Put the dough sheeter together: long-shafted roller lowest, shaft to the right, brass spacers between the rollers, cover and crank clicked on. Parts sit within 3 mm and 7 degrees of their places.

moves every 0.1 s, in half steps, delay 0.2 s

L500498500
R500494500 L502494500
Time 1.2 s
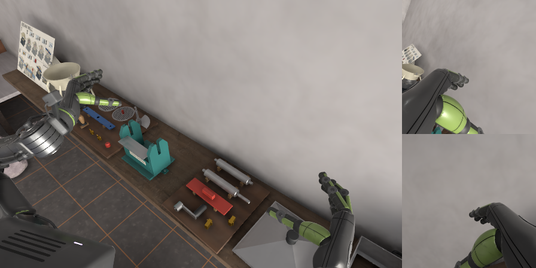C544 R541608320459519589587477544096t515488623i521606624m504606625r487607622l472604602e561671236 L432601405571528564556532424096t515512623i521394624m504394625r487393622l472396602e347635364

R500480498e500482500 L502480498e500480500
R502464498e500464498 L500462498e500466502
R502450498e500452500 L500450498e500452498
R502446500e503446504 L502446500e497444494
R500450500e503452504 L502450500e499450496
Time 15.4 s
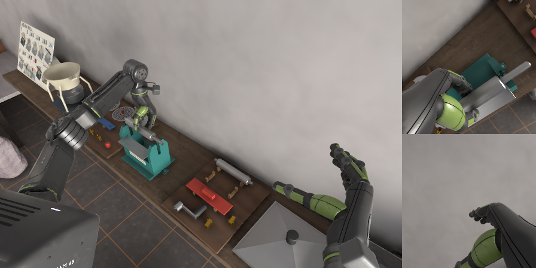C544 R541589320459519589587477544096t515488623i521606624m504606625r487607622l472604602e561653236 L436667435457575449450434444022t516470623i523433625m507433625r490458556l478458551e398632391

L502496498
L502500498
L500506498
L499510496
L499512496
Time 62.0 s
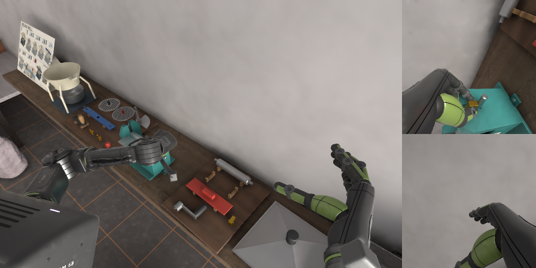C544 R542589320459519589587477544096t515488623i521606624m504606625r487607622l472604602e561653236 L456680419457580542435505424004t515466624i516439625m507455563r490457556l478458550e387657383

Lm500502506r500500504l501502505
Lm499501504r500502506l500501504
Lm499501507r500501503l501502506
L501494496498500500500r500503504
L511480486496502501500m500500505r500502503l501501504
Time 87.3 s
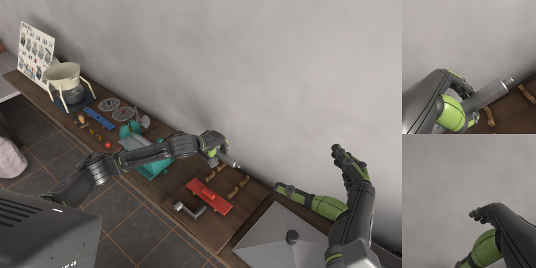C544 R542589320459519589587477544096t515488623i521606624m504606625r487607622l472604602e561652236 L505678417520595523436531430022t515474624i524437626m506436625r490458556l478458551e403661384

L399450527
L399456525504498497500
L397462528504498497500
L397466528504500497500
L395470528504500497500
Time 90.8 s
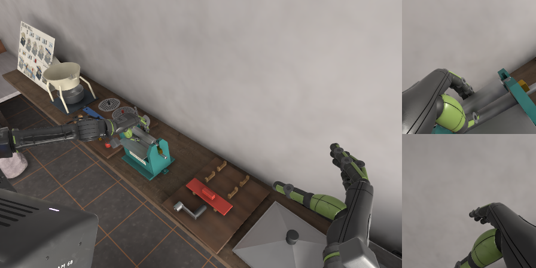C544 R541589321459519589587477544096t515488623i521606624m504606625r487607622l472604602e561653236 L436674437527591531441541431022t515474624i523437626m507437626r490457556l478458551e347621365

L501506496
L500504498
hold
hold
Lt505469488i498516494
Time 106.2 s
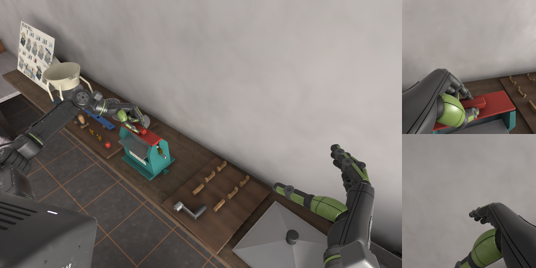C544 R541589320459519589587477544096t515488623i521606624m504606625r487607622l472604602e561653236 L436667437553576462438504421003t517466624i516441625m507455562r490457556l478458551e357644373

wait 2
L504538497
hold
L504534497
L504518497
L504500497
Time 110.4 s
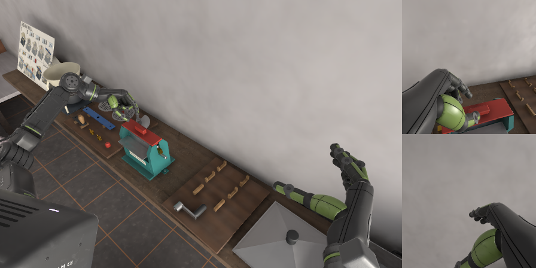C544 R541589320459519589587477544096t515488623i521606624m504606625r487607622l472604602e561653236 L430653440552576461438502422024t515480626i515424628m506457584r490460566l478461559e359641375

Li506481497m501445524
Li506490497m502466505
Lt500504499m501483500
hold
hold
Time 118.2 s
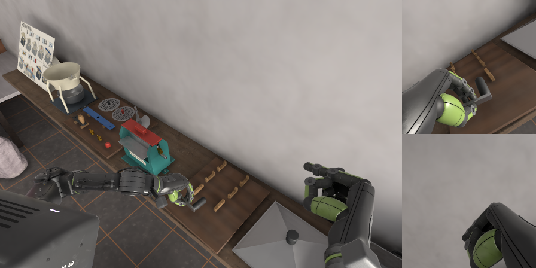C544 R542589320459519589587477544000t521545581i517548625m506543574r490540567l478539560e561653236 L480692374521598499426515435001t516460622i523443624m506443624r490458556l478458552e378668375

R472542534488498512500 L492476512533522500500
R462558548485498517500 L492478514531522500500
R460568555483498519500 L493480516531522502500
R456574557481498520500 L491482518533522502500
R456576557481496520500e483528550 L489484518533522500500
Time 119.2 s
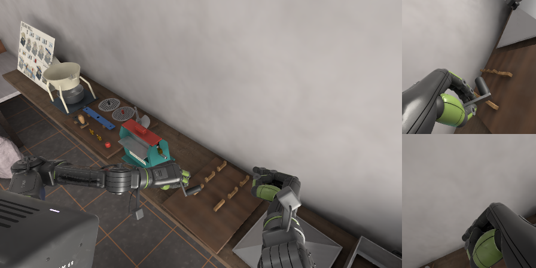C544 R523620344449528581586514549000t521545581i517548625m506543574r490540567l478539560e554663256 L476682385528585544408537487001t516460622i523443624m506444624r490458556l478458551e364653375

R456576557481496520500 L490498522533522502500
R458576557481498520500 L490500522531522502500
R458576557481498520500 L490504522531522500500
R458574555481498520500 L490506522531522500500
R456576557481498520500 L490508522533522500500
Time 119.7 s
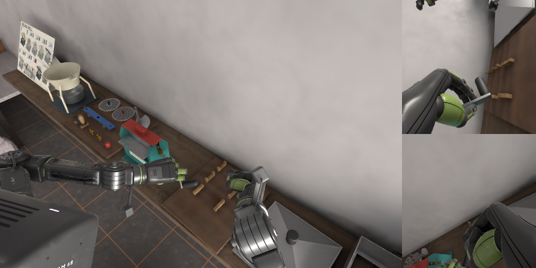C544 R510641360441531574579539547000t521545581i517548625m506543574r490540567l478539560e545671267 L474682392538570560408535517001t516460622i523443624m506443624r490458556l478458551e357646372

R458574557481498520500e468514535 L490508522533522500500
R458574557481496520500e479500530 L490510522531522500500
R458574557482498522500e493484530 L490512522531522502500
R460574557482498522500e502470530 L490514522533522502500
R460574557481498520500e499466537 L490516520533522500500
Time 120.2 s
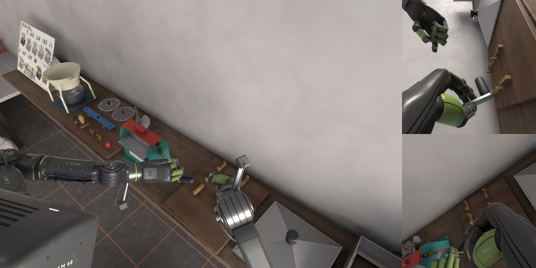C544 R498661376432532566568560541000t521545581i517548625m506543574r490540567l478539560e538673276 L471684399551552569414525545001t516460622i523443624m506443624r490458556l478458551e354644370

R458570559481498520500e478480545 L490518520533522500500
R456564559483498519500 L489518518531520500500
R454554558485498519500 L489516516527518501500
R453536550488500512500 L487522515521512502500
R457516541493500507500e470474544 L486526513513508502500
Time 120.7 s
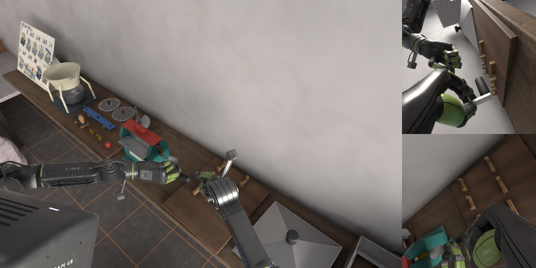C544 R485681392425529559555578531000t521545581i517548625m506543574r490540567l478539560e531670287 L469689405565532569426508566001t516460622i523443624m506443624r490458556l478458551e352656363

R476502523e489474529 L493518505
R495498507e498488511 L498504500502500500500
Lt500488496m500508497r500499500l500500499
L501496496
hold
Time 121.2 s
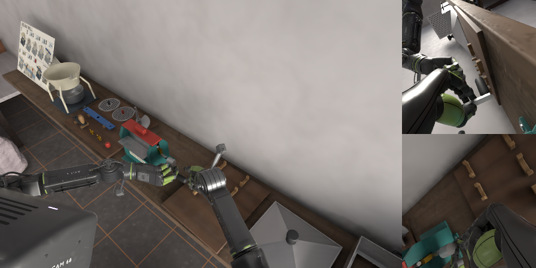C544 R477685400423528557550582527000t521545581i517548625m506543574r490540567l478539560e527666293 L467693408568527568429502570001t516460622i523443624m506443624r490458556l478458551e352661361

Lt500486495
R499496496 L502498498
L503496495
R501496496
hold
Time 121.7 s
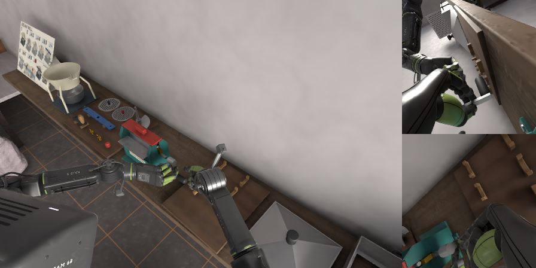C544 R477684399423528557550582527000t521545581i517548625m506543574r490540567l478539560e527666293 L467693408568528568429502570001t515460623i523444624m507444624r490457556l478458551e352660361

L500498498
hold
L498498500500502500500
L496498503502502500500
L493498505502502498500
L491500504502502498500m499509496
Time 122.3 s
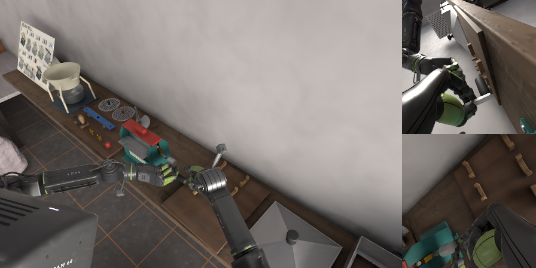C544 R477684399423528557550582527000t521545581i517548625m506543574r490540567l478539560e527666293 L467693408568527567429502571001t515460623i523444624m507444624r490457556l478458551e352661361

L491500504
L491498506502502500500
L493498505
L493498503
L493496503
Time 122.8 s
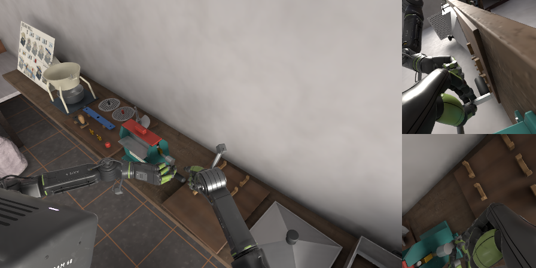C544 R477684399423528557550582527000t521545581i517548625m506543574r490540567l478539560e527666293 L465694410570526567431502572001t515460623i523444624m506444624r490457556l478458551e352662359

L493496505
L493496505
L494498503
L494498503
L494496503
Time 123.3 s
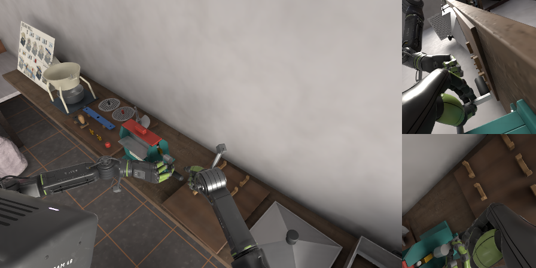C544 R477684399423528557550582527000t521545581i517548625m506543574r490540567l478539560e527666293 L463694412570526567431502572001t515460623i523444624m506444624r490457556l478458551e351662359

hold
L500498498
Lt501486494i500507498m499509495
hold
R491496504e496490509
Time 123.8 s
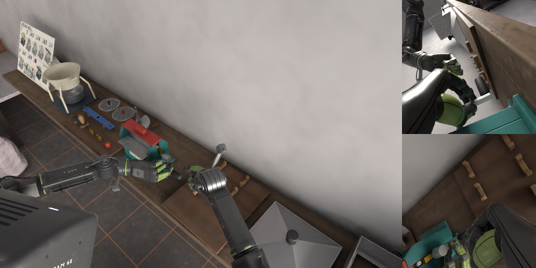C544 R477684399423528557550582527000t521545581i517548625m506543574r490540567l478539560e527666293 L462694412570526566431502572001t515460623i523444624m506444624r490457556l478458551e351662358

R476496513e492478520
R463494521502498500500e485470529
R460494526e480468532 Lt501486495i498506498m499508496
R462494526e477468531 Lt500493498i499503499m500504498
R467494521502500502500e483468526 Lt500501500i500499500m501500500
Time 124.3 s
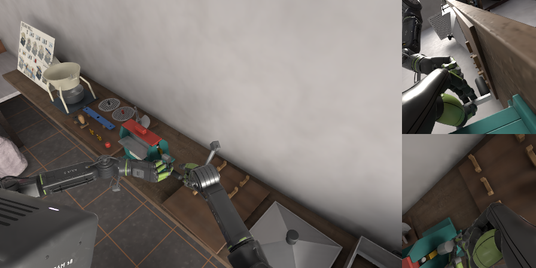C544 R470684404422528557550582529000t521545581i517548625m506543574r490540567l478539560e525661298 L462694412570526567431502572001t516460623i524444625m506444624r490457556l478458551e351662358

R472494515e484472521 Lt500502500i501498500m500498500
R478496512e483478519 Lt500503500i501496500m500496500
R483496509e485484515 L497496494
R491496506e492484510 L494494491t500502500
R494496501e495486507 L489492486
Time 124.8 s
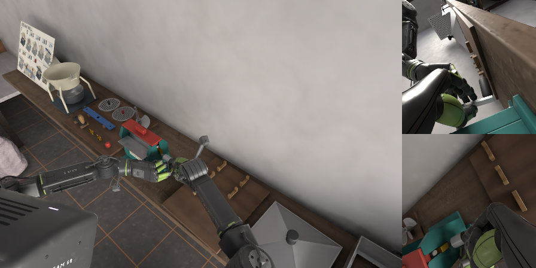C544 R463684408422527557550582529000t521545581i517547624m506543574r490540567l478539560e521654303 L462694412570526567431502572008t515464623i524441625m506441624r490457556l478458551e351662358

R496496501e497488505 L486490478
R494498501e495486507 L481490473
R491496506i500501500e490484510 L476488470t500500499
R489496508e486486511 L474486470t500511500i500489500m500489500r500502503l501501503
R489496508e486486511 L474486468t500513501m500488501r500503504l500501503
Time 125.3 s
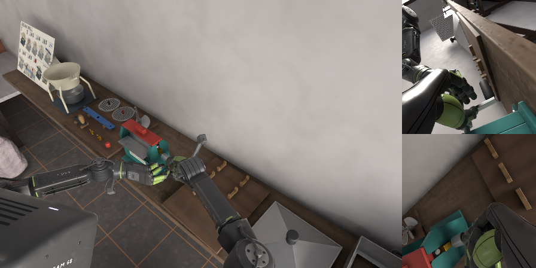C544 R462684410422527557550582529000t521544580i517547624m506543574r490540567l478539560e520650305 L457692407570526567431502572010t515465623i525440625m506440624r490457556l478458551e346659354

R485496509i500502501e485484509 L476488470i499490500r500501505l501502506
R482494512e478488514 L478490472r500501503l500501503
R478494514502498502500e478490512 L482492479r500500502l501502503
R473494517 L483494485t500501500r500500502l501501503
R473494517i499504501 L488496492t500501500r500500502
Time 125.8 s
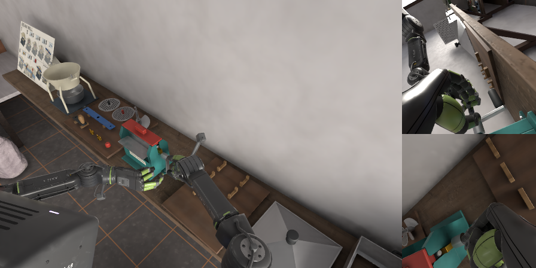C544 R462684411423528557550582529000t521544580i518545624m506543574r490540567l478539560e518647307 L452689399570526566431502572034t515478624i524428625m506428625r490460562l478461556e340657347

Ri499505502 Lr500500502
R473494517 Lr500500502l500500501
Lr500500502
Ri499507502 Lr500500502l500499501
Ri499506502
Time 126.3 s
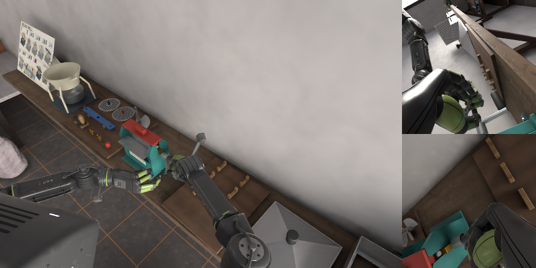C544 R462684411423528557550582528000t521544580i518545623m506543574r490540567l478539560e518647307 L451688398570526566431502572035t515478624i524428625m506428625r490459565l479462559e339657345

hold
L495502505
L491504508
Ri499507502 L493506507
L495504507
hold
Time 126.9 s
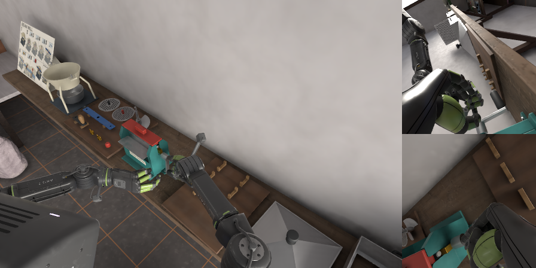C544 R462684411423528557550582528000t521544580i518545623m506543574r490540567l478539560e518647307 L450689398570526566431502572035t515478624i524428625m506428625r490459566l479461560e339657345

Ri499508503
Ri498510503
R474492513
R481492508
R492496502i499510503
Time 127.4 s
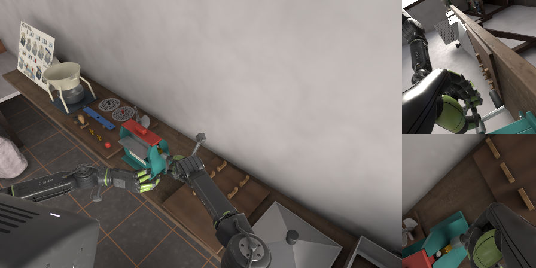C544 R461684411422528557550582529000t521544580i518546624m506543574r490540567l478539560e518647307 L450689398570526566431502572035t515478624i524428625m506428625r490459566l479461560e339657345

R499498494i498510503
R513496481
R530494468i499507502
R548478452i501496499
R550458442i501493498
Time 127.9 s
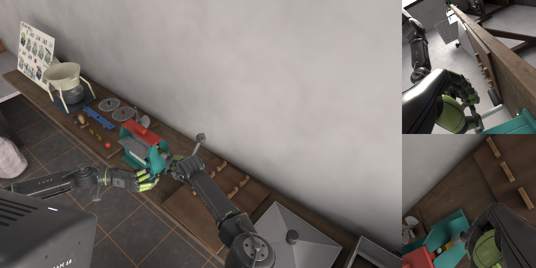C544 R462683409422527556549582530000t521544580i516556627m506543574r490540567l478539560e525647304 L448690400570526567431502572035t515478624i524428625m506428625r490459566l479461560e339657345

R546440440i501493498
R538428444
R532422445
R530418445i500499500
R531416447
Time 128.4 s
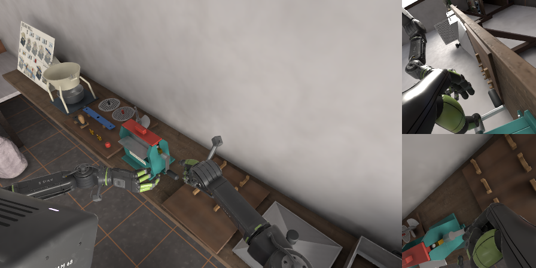C544 R475670395422527557550581530000t521544580i517549625m506543574r490540567l478539560e541640292 L449689399570526566431502572035t515478624i524428625m506428625r490459566l479461560e339657345

R531414447
R527420450
R526424454
R516450468
R507478484
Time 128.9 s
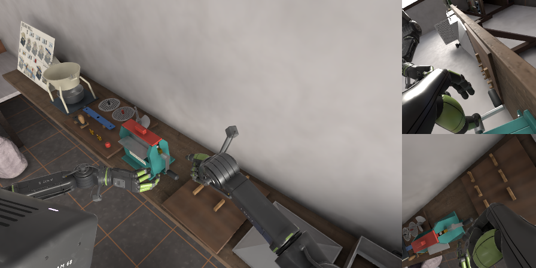C544 R484649382422527557550581530000t521544580i517548625m506543574r490540567l478539560e551630283 L449689399570526566431502572035t515478624i524428625m506428625r490459566l479461560e339657345

hold
hold
L512512500t500498500i500501500m500502500
L524524499t500492500i500508500m500508500
L533532504t500495499i500502500m500503499r500500499
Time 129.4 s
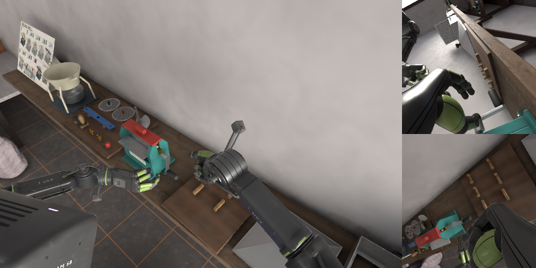C544 R485645379422527556550581530000t521544580i517548625m506543574r490540567l478539560e552629281 L449690399570526566431502572035t515478624i524428625m506428625r490459566l479461560e340658345

L536536505t500497500i500503500m500504500r500501500
L534532506t500497500i500504500m500505500
R500498498 L530526507t500499501i500504501m500504501r500500501
L526520509t500497500i500504500m500504500
L522512510t500496500i500503500m500502500
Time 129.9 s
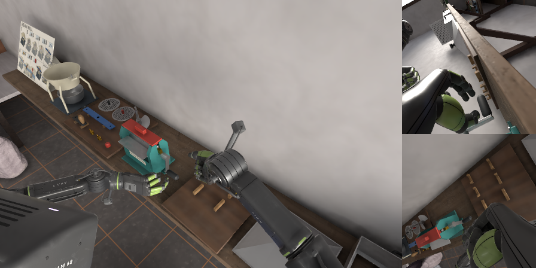C544 R485645379422527556550582530000t521544580i517548625m506543574r490540567l478539560e552629281 L458699401570526566431502572022t515472624i524434625m506436625r490460566l479461560e347665351

L516506509t500495499i500503499m500504499r500500499
L512500508t501488496i499506498m500507497r500500497l500500498
L509498506t501482494i498510497m499509496
L507496507r500500497l501500497
L505498505r500500497
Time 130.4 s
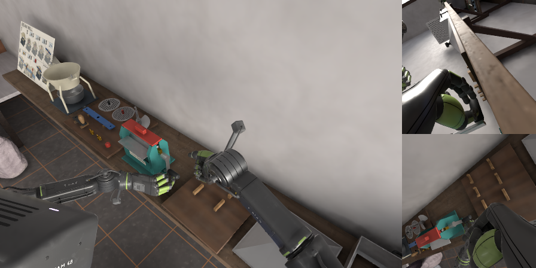C544 R485645379422527556550581530000t521544580i517548625m506543574r490540567l478539560e552629281 L463702404570526566431502572007t516463622i523441624m506442624r490460565l479461559e351668354

L505498503t499513504i501494502m501492503r500500502l500500502
Lt499513505r500500502l500500502
Lm501493503
L500496498t500506502r500500502l500500501
Lt500503501
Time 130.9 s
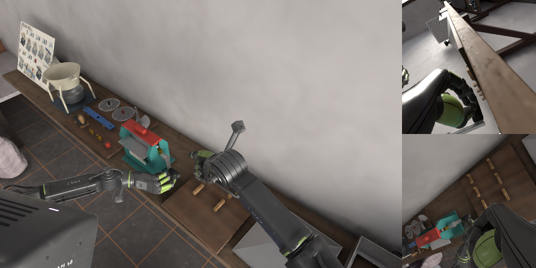C544 R485645379422527556550582530000t521544580i517548625m506543574r490540567l478539560e552629281 L464702405570526566431502572010t515465623i523440625m506440624r490460565l479461559e352668355

Lt500503500
hold
L502496498
L503494493t500499500
L504494491
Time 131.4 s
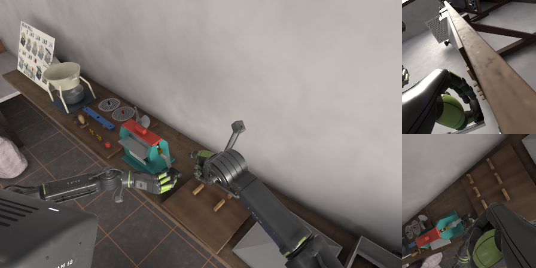C544 R485645379422527556550582530000t521544580i517548625m506543574r490540567l478539560e552629281 L464702406570526566431502572016t515469624i523439625m506439625r490460566l479461559e352668355

L503496493
hold
hold
L494496489
L486494480t500506500i501493500m500494500
L479490476t500508500i501492500m500492500
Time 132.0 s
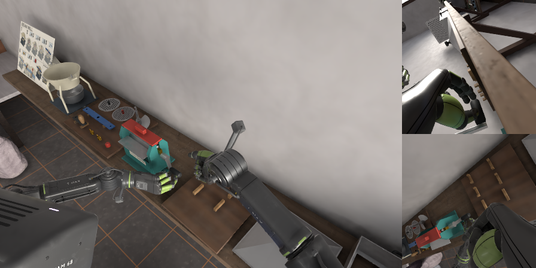C544 R485645379422527556550582530000t521544580i517548625m506543574r490540567l478539560e552629281 L464701405570526566431502572014t515468624i523439625m506439625r490460566l479461559e351667355

L476484472t500505500i500494500m500495500
L475472466t500511500i500489500m500489500
L473464464t500505500i500495500m500495500
L475462466t500510500i500490500m500490500
L478466470
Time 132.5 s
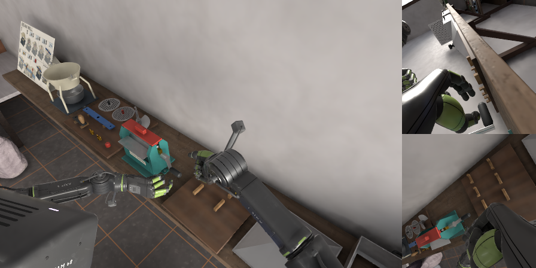C544 R485645379422527556550582530000t521544580i517548625m506543574r490540567l478539560e552629281 L459697398570526566431502572034t515478624i524428625m506428625r490460566l479461559e344662349

L486478482
hold
Lt500501500
L502498498
hold
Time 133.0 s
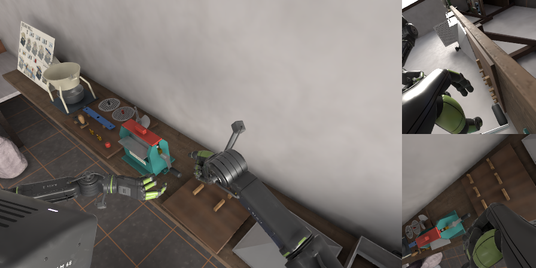C544 R485645379422527556550582530000t521544580i517548625m506543574r490540567l478539560e552629281 L455692393570526566431502572049t515485624i524421625m507421625r490460566l479461559e340658346

hold
hold
hold
hold
hold
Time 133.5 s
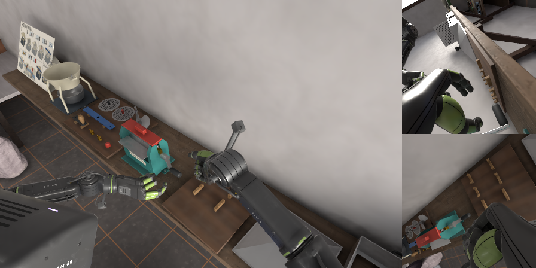C544 R485645379422527556550582530000t521544580i517548625m506543574r490540567l478539560e552629281 L455692393570526566431502572050t515486624i524421625m507421625r490460566l479461559e340658346

hold
hold
hold
hold
hold
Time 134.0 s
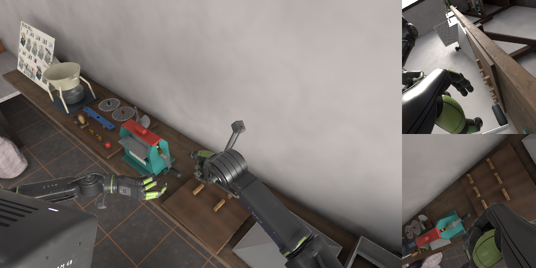C544 R485645379422527556550582530000t521544580i517548625m506543574r490540567l478539560e552629281 L455692393570526566431502572050t515486624i524421625m507421625r490460566l479461559e340658346

done
